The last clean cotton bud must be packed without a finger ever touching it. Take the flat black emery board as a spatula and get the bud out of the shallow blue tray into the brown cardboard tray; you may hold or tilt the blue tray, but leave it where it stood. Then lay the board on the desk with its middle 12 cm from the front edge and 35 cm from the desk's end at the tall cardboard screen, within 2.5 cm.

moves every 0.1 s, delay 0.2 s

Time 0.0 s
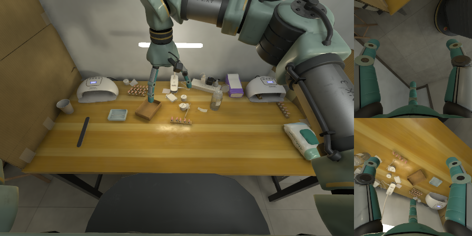C551 R492582357500600500400500501142t500418647i571541647m429541647e555529325 L356574270500600500600500499142t500582647i571459647m429459647e405530316

R501499499 L501498499
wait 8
R502498497 L502498497t500499500i499501500m501501500
R506494493 L505494487495499500500t500491500i492505500m508505500
R511489488 L510489474490498499500t500488500i490506500m510506500
R518481482 L515482457483497498500t500489500i490505500m510505500
R524476476 L520477445478496497500t500492500i490505500m509505500
R528472472 L524471440475496497500t500494500i490506500m510505500
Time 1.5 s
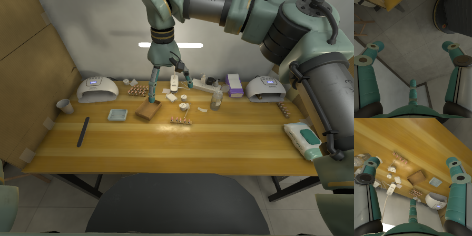C551 R494581355500600500400500501142t500418647i571541647m429541647e557528325 L357573266501600495600499500128t500572647i562464647m438464647e405530316

R529471470 L526467441473495496500t500495500i490506500m510506500
R530470470 L528463444473495496500t500495500i491506500m509506500
R530471470 L529460447472495495500t500493500i490506500m510506500
R527472472 L531457452472495495500t500492500i490506500m510506500e496515500
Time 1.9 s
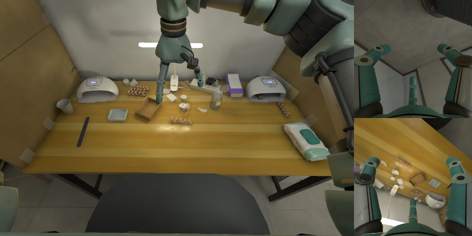C551 R501573348500600500400500501142t500418647i571541647m429541647e566523324 L363565248504595470600497505105t500564647i551471647m449470647e402533315

R524476475 L533454457472495494500t500491500i490506498m510506499
R520480480 L534452462472495494500t500492500i490506494m510506494
R516485484 L535450467472495494500t500492499i490506489m511506489
R510490489 L535449474473494494500t500492500i489506488m511506488
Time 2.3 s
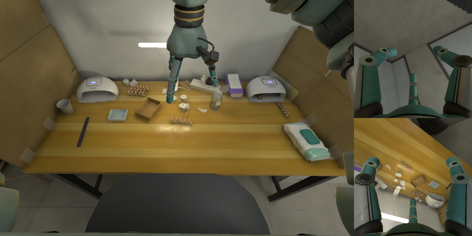C551 R509565340500600500400500502142t500418647i571541647m429541647e575518320 L372552233511583445599494511080t500554647i539478646m461478646e400537315

L536447480473494493500t500488494i496502494m508504491
L537447485473493493500t500488491i497502496m503502496
L537446489473493493500t500488488i498501498m502501498e498522499
L538446496473493493500t500489493m503502499
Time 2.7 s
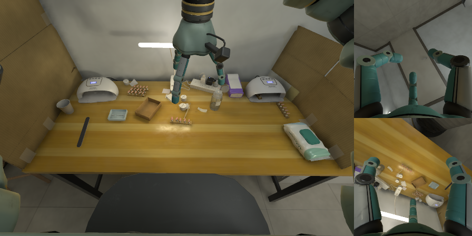C551 R512563337500600500400500501142t500418647i571541647m429541647e578516319 L384534224521560423598492520052t500539642i528484634m474485633e398544314

L538446503474493492500t500490499i490505495m511506495
L539447509474492492500t500502501i499500500m500500501
L538448514474492492500t500502497m497498501
L538451520474491492500t500501496i504498502
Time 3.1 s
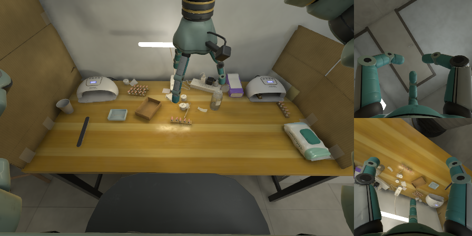C551 R512562337500600500400500502142t500418647i571541647m429541647e578516318 L394519223529539412596492528036t500528636i522487631m479488631e397548314

L537453526474491492500t500499498
L537456531474490492500t500499499e502532497
L537458535475489492500t500499500
L537462540475489492500
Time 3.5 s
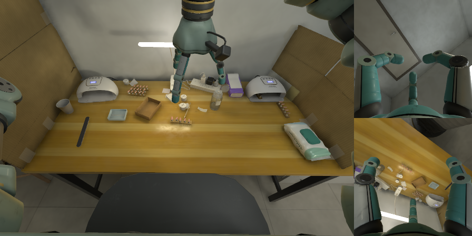C551 R512562337500600500400500502142t500418647i571541647m429541647e578516318 L407502230540508409592493539043t500530633i525485633m474485633e397559313

L536466544475488492500
L535470549475488492500
L534473552476487492500e501535491
L532478556476486493500e500534489
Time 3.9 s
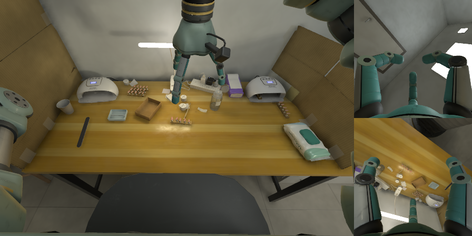C551 R512563337500600500400500501142t500418647i571541647m429541647e578516319 L418491243550481415586498551043t500529633i525485633m474485633e396569311

L531482559477485493500
L530488562477485493500
L528493564477484494500
L527498565477484494500
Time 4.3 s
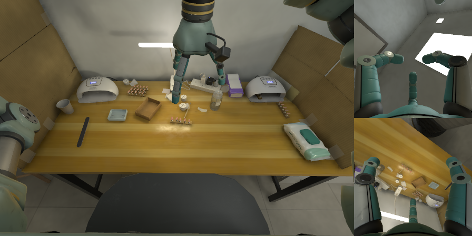C551 R512562337500600500400500502142t500418647i571541647m429541647e578516318 L426485259557460428579504561043t500529633i525485633m474485633e397576309

L525502566477483495500e497533480
L523508567478482495500
L521515568479482496500
L519521568479481497500
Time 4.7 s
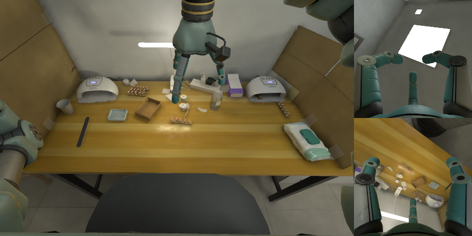C551 R512562337500600500400500502142t500418647i571541647m429541647e578516318 L434484280564442450569515571043t500529633i525485633m474485633e395586303

L517525567479481498500
L515529566479480499500
L513533564480480499500e493525470
L511539562480479500500e493524468
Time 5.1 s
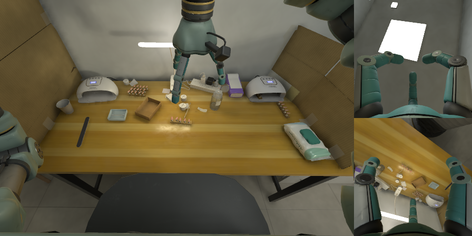C551 R512562337500600500400500502142t500418647i571541647m429541647e578516318 L440490304569431480553531579043t500529633i525485633m474485633e393597293

L509543560481479501500
L506547558481479503500
L504549555481479504500
L502553552481479505500
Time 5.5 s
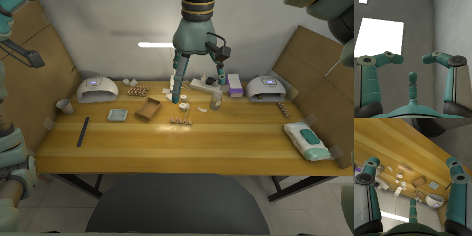C551 R512562337500600500400500501142t500418647i571541647m429541647e578516318 L443501322571429506538546580043t500529633i525485633m474485633e392603286

L500555549482479506500
L498558546482479507500
L495560543482479509500
L493562539482480510500e475489466
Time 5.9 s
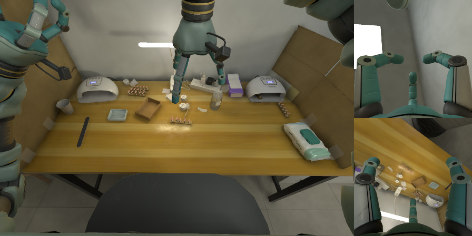C551 R512562337500600500400500501142t500418647i571541647m429541647e578516318 L443517339569437534519562576043t500529633i525485633m474485633e387606275

L492563536482480511500
L490564532483481512500
L488564528483481513500
L487562524484483513500
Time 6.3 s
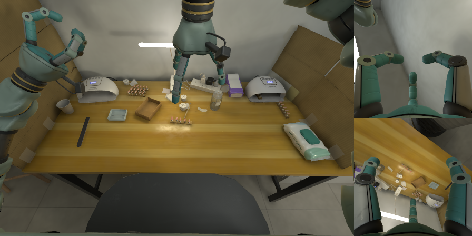C551 R512562337500600500400500501142t500418647i571541647m429541647e578516319 L441537352565452559497576565043t500529633i525485633m474485633e380604265

L486560520484484514500
L486557516485486514500
L485555514485487514500
L482556511485487515500
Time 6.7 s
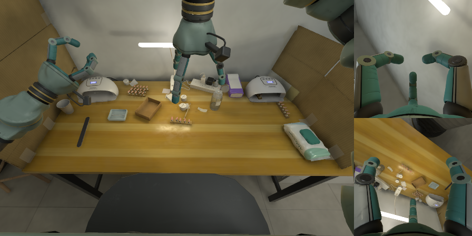C551 R512562337500600500400500501142t500418647i571541647m429541647e578516319 L437557361558472576476584549043t500529633i525485633m474485633e369592257

L479558509484487517500
L477561506483488518500
L476562504482489519500
L476562501481490520500
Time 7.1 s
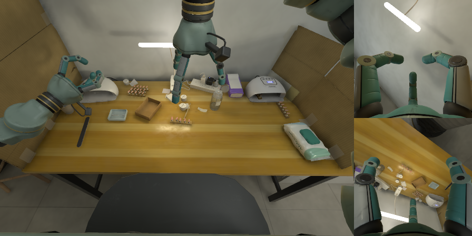C551 R512562337500600500400500502142t500418647i571541647m429541647e579516319 L432574365550493586457585532043t500529633i525485633m474485633e362575257

L476560500480491520500
L476558497480493520500
L476557495479494520500
L476555492479496520500
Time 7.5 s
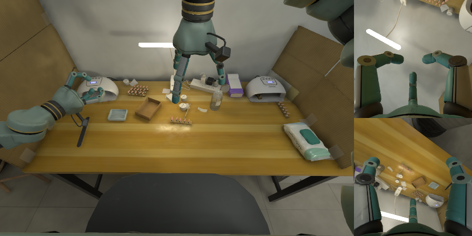C551 R512562337500600500400500501142t500418647i571541647m429541647e579516319 L423596367538522590437577508043t500529633i525485633m474485633e360564259

L476552491478498520500
L477549489478500519500
L478546488477501518500
L478543487477503517500
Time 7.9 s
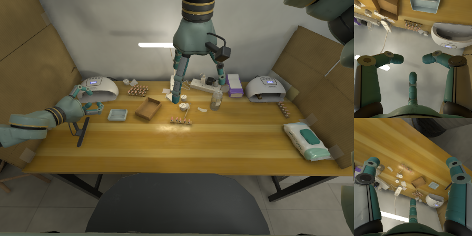C551 R512562337500600500400500501142t500418647i571541647m429541647e579516319 L416611365529544585424564493043t500529633i525485633m474485633e360562261

L479540487477504516500
L479537487476505515500e506489522
L481534488476506514500
L481530488475507513500
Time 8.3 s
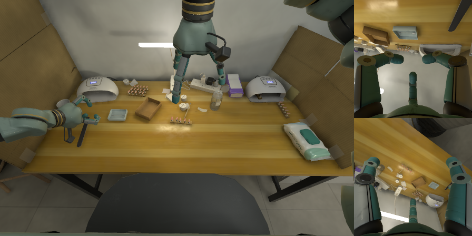C551 R512562337500600500400500501142t500418647i571541647m429541647e579516319 L409625361521567571414547482043t500529633i525485633m474485633e361559264

L482526489475509512500
L482522489475509511500
L483518490475510510500
L482513492475510510500
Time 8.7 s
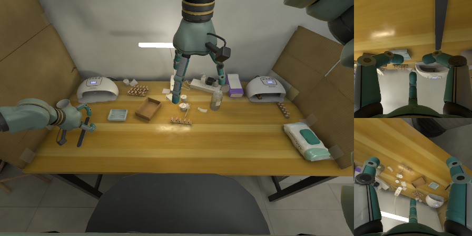C551 R512563337500600500400500501142t500418647i571541647m429541647e579516319 L402636358515585551407529479043t500529633i525485633m474485633e363556270

L481508494475510509500
L479502496475509509500
L478498497476508509500
L484496498482506507500
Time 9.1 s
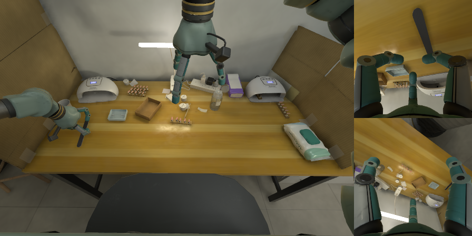C551 R512563337500600500400500501142t500418647i571541647m429541647e579516318 L396641355509596526402514483043t500529633i525485633m474485633e366554279

hold
L497497498
hold
hold
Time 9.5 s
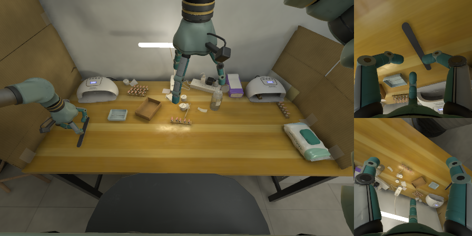C551 R512563337500600500400500501142t500418647i571541647m429541647e579516318 L391640354504600507401504487043t500529633i525485633m474485633e371553287

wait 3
R502498499 L501497499
R503498498 L501496498
hold
hold
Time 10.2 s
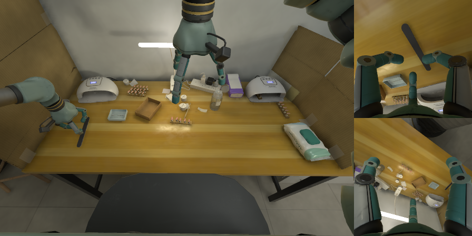C551 R512562337500600500400500501142t500418647i571541647m429541647e579516318 L390640354503600507401504487043t500529633i525485633m474485633e371553287

hold
hold
L497497499496501502500
L494496499493502503500
L494496499
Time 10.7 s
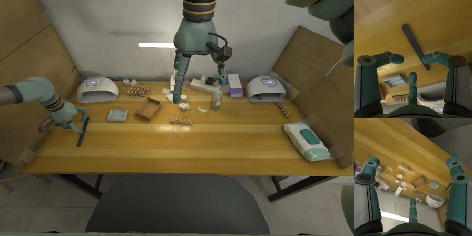C551 R512562337500600500400500501142t500418647i571541647m429541647e579516318 L390640354503600507401504487043t500529633i525485633m474485633e371552287

L496497499496502502500
hold
hold
hold
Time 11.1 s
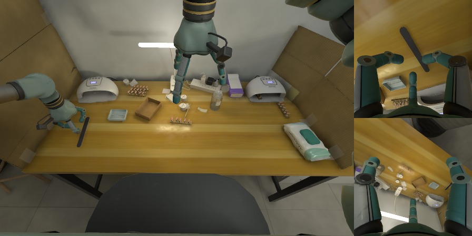C551 R512562337500600500400500501142t500418647i571541647m429541647e579516318 L389639353501600501401501489043t500529633i525485633m474485633e373552290

L501498499
L501499499
L501504501
L501511502
L501519504
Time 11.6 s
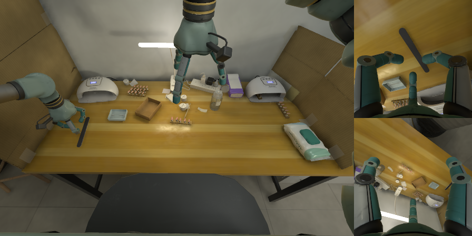C551 R512562336500600500400500501142t500418647i571541647m429541647e579516318 L388639353500600500401500490043t500529633i525485633m474485633e373552290

L502526506
L502529506
L502529506
L501525504500500501500
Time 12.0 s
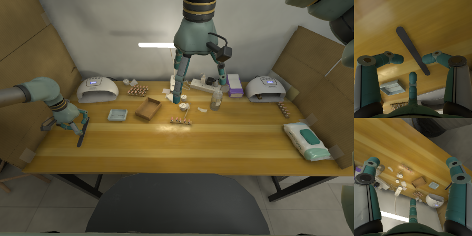C551 R512562337500600500400500502142t500418647i571541647m429541647e579516318 L388645355500600500401500490043t500529633i525485633m474485633e374555292

L501522502
L501517500
L501513499
L501509499
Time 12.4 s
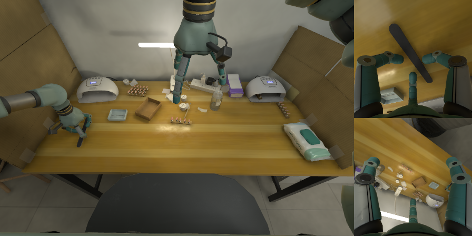C551 R512562336500600500400500501142t500418647i571541647m429541647e579516318 L389654357500600500401500490043t500529633i525485633m474485633e378561295

L501506499e505505505
Le505502506
hold
Lm500500501
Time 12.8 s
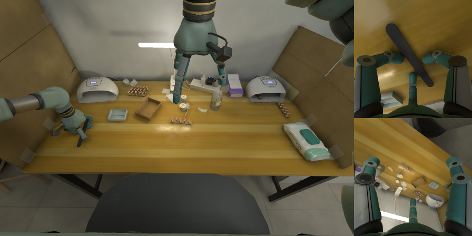C551 R512562337500600500400500501142t500418647i571541647m429541647e579516318 L388656357500600500401500490043t500529632i526485632m475485632e378562296

hold
R500499499
Li500499502
Lt500496500i497501501m503502501
Lt500495501i496502501
L501502498m504502501
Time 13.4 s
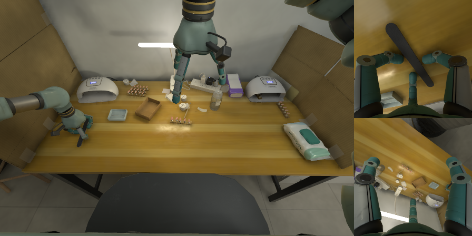C551 R512562337500600500400500502142t500418647i571541647m429541647e578516319 L388656357500600500401500490042t500529632i526486632m475485632e379561297

Lt500497501i496502501m504502501
Li496502501m504502501
Lt500497500m504502500
Li496502500m504503500
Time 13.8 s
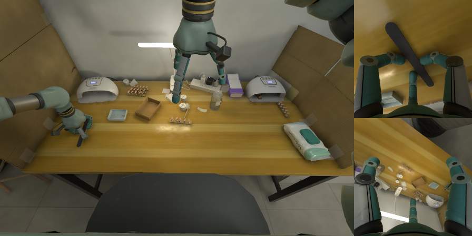C551 R512562337500600500400500502142t500418647i571541647m429541647e578516318 L388656357500600500401500490034t500524632i522488632m479487632e379561297

Lt500497500i496502500m504503500
Lt500497501
Lt500500501i497502501m503502501
Lt500502501i497502501m499500501
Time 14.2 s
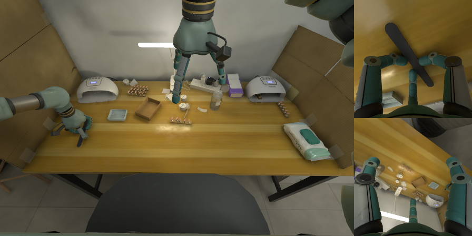C551 R512562337500600500400500501142t500418647i571541647m429541647e579516318 L388656357500600500401500490025t500522632i518490632m483490632e379561297

Li496502500
Li496502500
L500502498i496502500
Li497503501
Li497503501
Li497503501
Li496503500
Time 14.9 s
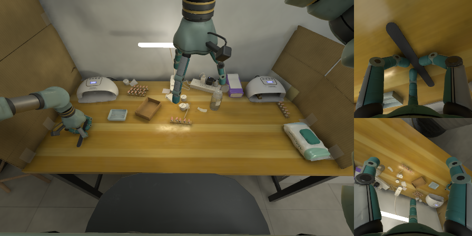C551 R512562337500600500400500502142t500418647i571541647m429541647e578516319 L388656357500600500401500490021t500523632i512492632m484491632e379561297

Lt500499500i500501500m501500500
Lt500496499i498502498m503502498
Lt500494498i496504497m506503497
Li495505496
Lm504503498
Li496506497
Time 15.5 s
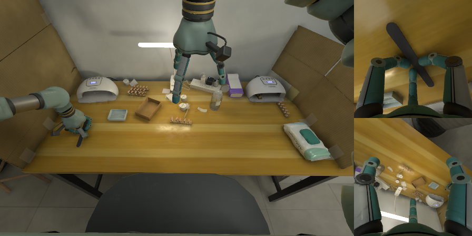C551 R512562337500600500400500501142t500418647i571541647m429541647e579516318 L388656357500600500401500490016t500521632i509492631m487492631e379561297

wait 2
L501498498i498506498m500503499
L501494498i499506498
L501490498t500497499m500502499
L501486498m499502500
L501482498i500505499
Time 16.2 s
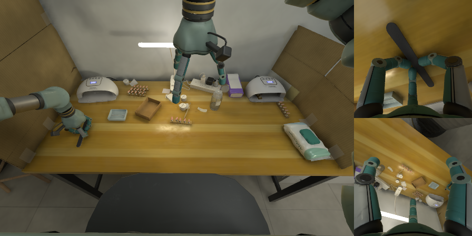C551 R512562337500600500400500501142t500418647i571541647m429541647e579516318 L388656357500600500401500490015t500521632i509492631m488492631e379561296

L501478499501500500500
L503473502504501500500
L506467505508503500500m499501500
L510460509514505500500
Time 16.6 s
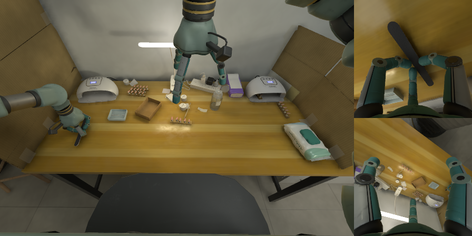C551 R512562336500600500400500501142t500418647i571541647m429541647e579516318 L389652357500600500401500490015t500522633i509493631m488493631e377559295

L513455512519505500500i501504499
L517455513522505500500
L520459514523504501500
L523467515524503501500
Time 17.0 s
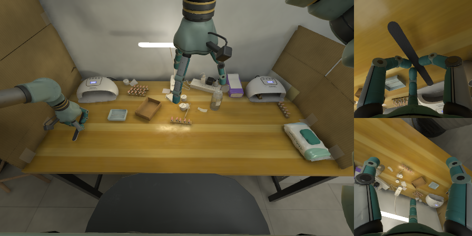C551 R512562336500600500400500501142t500418647i571541647m429541647e579516318 L390642359500599511400501493015t500522633i509493632m487493631e373554290

L525474518524502502500e494497490
L528481522524502502500e499501498
L531485526524501502500
L535488529524501502500
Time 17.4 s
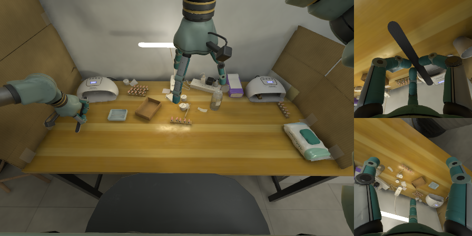C551 R512562336500600500400500501142t500418647i571541647m429541647e579516318 L396631365499594535400500497016t500522633i509493631m487493631e369551284

L537489531524501503500
L539493529523500503500
L540498526523500503500
L539504520521499503500m498501500
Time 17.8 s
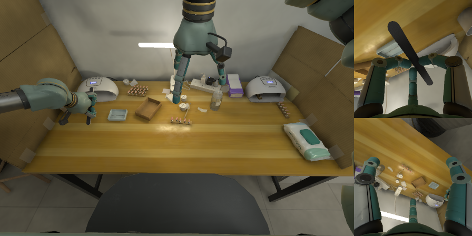C551 R512562336500600500400500501142t500418647i571541647m429541647e579516318 L407627375497581559400498498016t500522633i509493631m487493631e371555287

L536508515519498503500
L530509509515497502500
L524509505512497502500
L516506502
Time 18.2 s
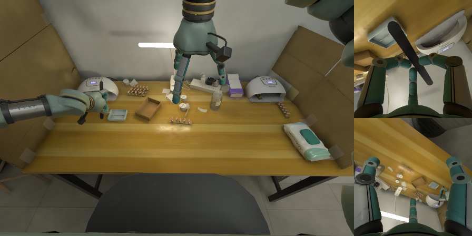C551 R512562336500600500400500501142t500418647i571541647m429541647e579516318 L417628382495568573400496497016t500522633i509493631m486493631e375561291

hold
hold
hold
hold
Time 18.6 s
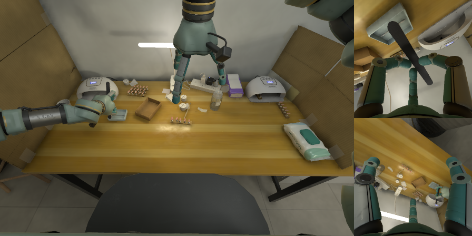C551 R512562336500600500400500501142t500418647i571541647m429541647e579516318 L422630383492560579400495494017t500522633i509493631m486493631e378567294

L502497502503500500500
L504496505507500499500
L506495509512500499500
L508495511516500499500e507517502
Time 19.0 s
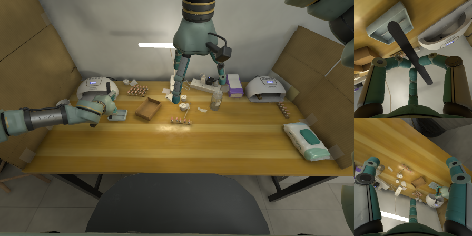C551 R512562336500600500400500501142t500418647i571541647m429541647e579516318 L423630384492558581400495493017t500522633i509493631m486493631e378568294

L509494514518500499500
L509496516519500499500
L508499519518500499500
L506504520516500499500
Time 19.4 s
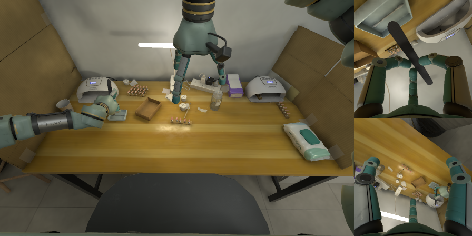C551 R512562336500600500400500501142t500418647i571541647m429541647e579516318 L425629388492546588400497493017t500522633i509493631m486493631e380572294

L505510516512500499500
L503515509
L502516503
L501515500
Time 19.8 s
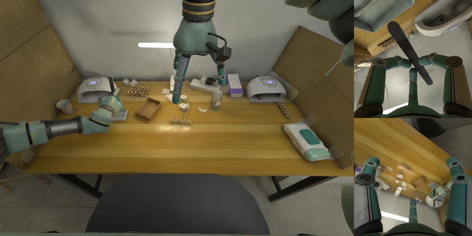C551 R512562336500600500400500501142t500418647i571541647m429541647e579516318 L426630394493532594400500492017t500522633i509493631m486493631e383579295

L501511499
L501508498
L501505498
L501503497
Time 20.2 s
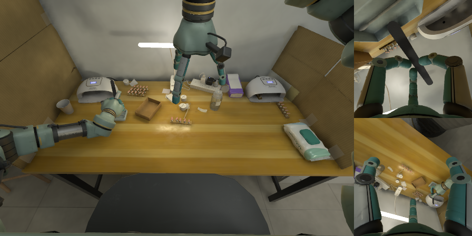C551 R512562336500600500400500501142t500418647i571541647m429541647e579516318 L426635395493530595400500492017t500522633i509493631m486493631e386584295

L501501497
L501500496
hold
hold
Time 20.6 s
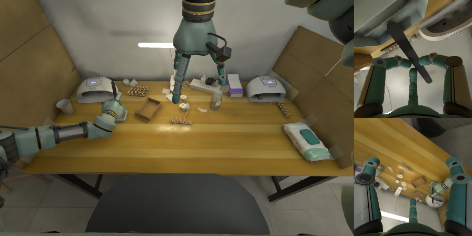C551 R512562336500600500400500501142t500418647i571541647m429541647e579516318 L427636394493530595400500492017t500522633i509493631m486493631e386585295

hold
Lt500495497i501504500m503501499
hold
hold
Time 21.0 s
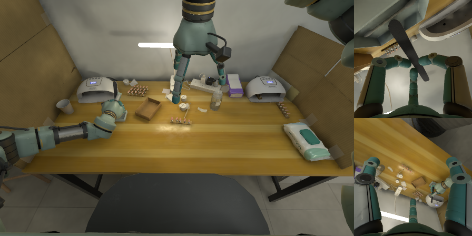C551 R512562336500600500400500501142t500418647i571541647m429541647e579516318 L427637394493530595400500492017t500522633i510493632m485493631e386585295

L500496495506500500500i498504498m501500500
L500495492511500500500e501511495
L500495488516500500500
L501495488518500500500
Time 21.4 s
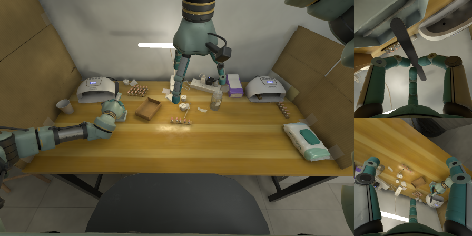C551 R512562336500600500400500501142t500418647i571541647m429541647e579516318 L426636393493528596400500492016t500520632i511492633m488493630e386585295

L501496490514500500500
hold
Lt500497499i497505497
hold
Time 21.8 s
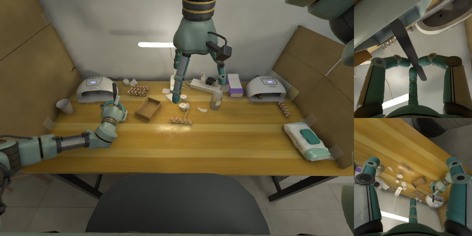C551 R512562336500600500400500502142t500418647i571541647m429541647e579516318 L426634390493513599400501492016t500520632i511492633m488493630e386590292

hold
hold
L501492499
L501485499
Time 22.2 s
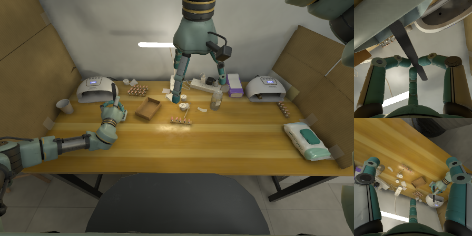C551 R512562336500600500400500502142t500418647i571541647m429541647e579515318 L426634390493511599400502492016t500521632i511492633m488493630e386591291

L501475497499500500500
L501471494496500499500
L500475486490500498500
L500483479485501497500
